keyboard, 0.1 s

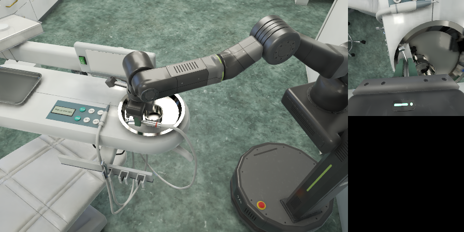R -100 695 556, -8 100 2, 20 0 98, 12. Camera 1663, 2 77 64, 100 -2 0

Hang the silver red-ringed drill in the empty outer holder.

> d4 r9 s10 i1 j2 x11
